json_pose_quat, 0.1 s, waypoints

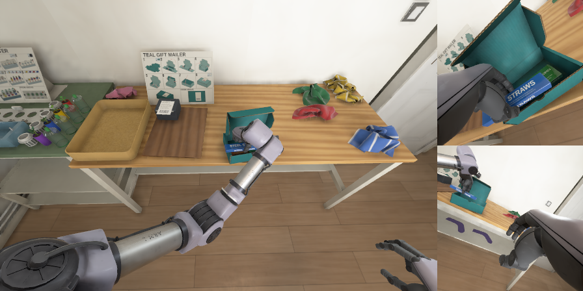R 537 -253 989, 25 38 -89, 75 51 42, 45, tips 15 17 124, 23 77 125, 5 77 125, -11 40 66, -27 38 59. L 639 277 932, -3 2 -100, -64 -77 1, 29, tips 15 -23 124, 22 -67 125, 5 -67 125, -12 -42 56, -28 -39 51. Base. Head 42 52. Camera 216 50 1529, 46 41 -79, 67 -75 0
{"right": {"position": [0.537, -0.253, 0.989], "rotation": [0.026, 0.436, 0.870, 0.230], "gripper": 0.045, "thumb": [0.015, 0.017, 0.124], "index": [0.023, 0.077, 0.125], "middle": [0.005, 0.077, 0.125], "ring": [-0.011, 0.040, 0.066], "little": [-0.027, 0.038, 0.059]}, "left": {"position": [0.639, 0.277, 0.932], "rotation": [0.003, -0.941, 0.338, 0.018], "gripper": 0.029, "thumb": [0.015, -0.023, 0.124], "index": [0.022, -0.067, 0.125], "middle": [0.005, -0.067, 0.125], "ring": [-0.012, -0.042, 0.056], "little": [-0.028, -0.039, 0.051]}, "base": [0.000, 0.000, 0.000], "head": [0.730, 0.907]}

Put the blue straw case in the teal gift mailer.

{"right": {"rotation": [0.025, 0.435, 0.870, 0.230], "gripper": 0.046, "thumb": [0.015, 0.016, 0.124], "index": [0.023, 0.078, 0.125], "middle": [0.005, 0.076, 0.125], "ring": [-0.012, 0.040, 0.065]}, "left": {"position": [0.670, 0.265, 0.928], "rotation": [-0.002, -0.949, 0.314, 0.000], "gripper": 0.014, "thumb": [0.016, -0.038, 0.121], "index": [0.021, -0.059, 0.123], "middle": [0.005, -0.060, 0.122], "ring": [-0.011, -0.042, 0.056], "little": [-0.027, -0.040, 0.051]}}
